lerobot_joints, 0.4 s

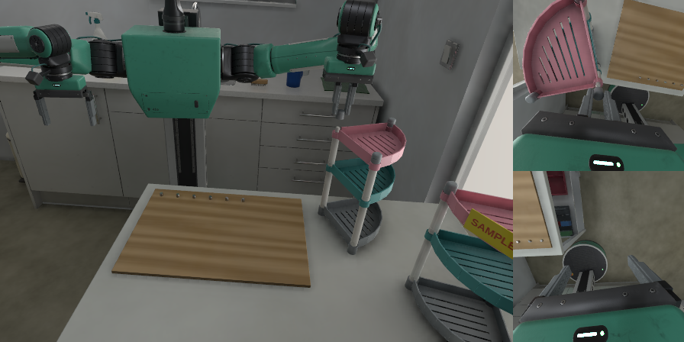R joints 111 59 -92 127 -71 97 -112, 434 -251 235, 0 0 -100, 0 -100 0, 110. L joints 122 64 -100 89 104 -109 19, 562 462 331, 1 0 -100, -13 -99 0, 19. Torso joints 604. Base. Camera 1355 165 631, -85 10 -52, 9 99 5
{"right_j1.pos": 111.3, "right_j2.pos": 59.5, "right_j3.pos": -91.7, "right_j4.pos": 126.6, "right_j5.pos": -71.3, "right_j6.pos": 96.8, "right_j7.pos": -111.9, "right_grip.pos": 100, "left_j1.pos": 122.1, "left_j2.pos": 63.9, "left_j3.pos": -99.7, "left_j4.pos": 89.4, "left_j5.pos": 103.8, "left_j6.pos": -108.7, "left_j7.pos": 19.0, "left_grip.pos": 18, "t1.pos": 604.1, "forward.pos": 0.0, "left.pos": 0.0, "turn_left.pos": 0.0}

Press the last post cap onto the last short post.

{"right_j1.pos": 111.3, "right_j2.pos": 59.5, "right_j3.pos": -91.7, "right_j4.pos": 126.6, "right_j5.pos": -71.3, "right_j6.pos": 96.8, "right_j7.pos": -111.9, "right_grip.pos": 100, "left_j1.pos": 120.4, "left_j2.pos": 64.9, "left_j3.pos": -99.8, "left_j4.pos": 90.9, "left_j5.pos": 103.0, "left_j6.pos": -106.9, "left_j7.pos": 19.3, "left_grip.pos": 0, "t1.pos": 604.1, "forward.pos": 0.1, "left.pos": 0.0, "turn_left.pos": 0.0}
